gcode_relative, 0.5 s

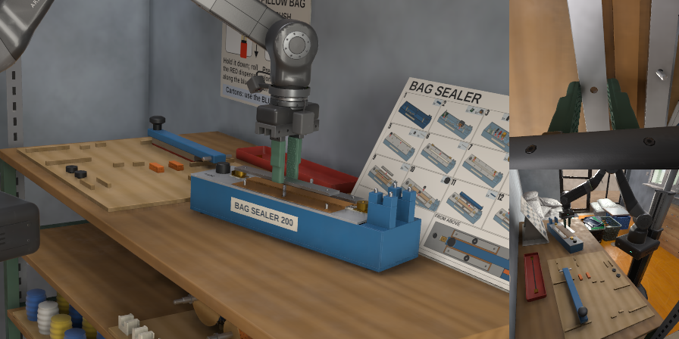R 476 -397 115, 0 0 -100, 100 -5 0, 26. Base. Camera -607 -1275 461, 73 64 -24, 67 -75 4

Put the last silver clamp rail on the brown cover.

G91 G1 X0.4 Y0.7 Z-6.4 A0.0 B0.0 C0.0 S0.0
